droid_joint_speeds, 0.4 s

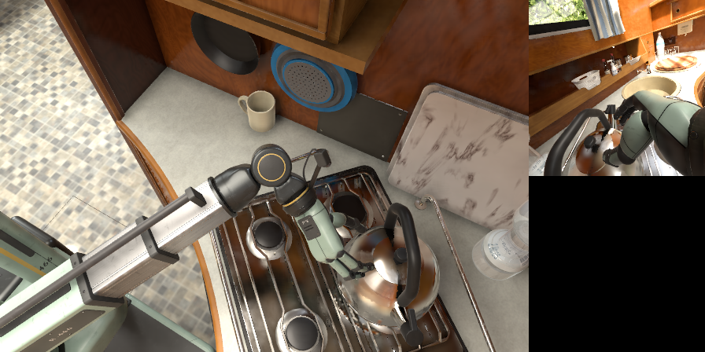R joints -58 108 113 113 -55 -85 129, 562 494 240, 66 38 -65, 50 -87 0, 58, tips 15 11 124, 23 83 125, 6 83 125, -10 40 66. Torso joints 550. Camera 557 191 971, -27 41 -87, 87 50 -3

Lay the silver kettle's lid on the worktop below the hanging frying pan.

[0.07, -0.12, 0.034, 0.034, 0.00, 0.10, 0.07, 0.55, 0.000, 0.017, 0.000, 0.000, -0.020, 0.000, 0.000, -0.016, 0.000, 0.000, 0.000, 0.000, 0.000]
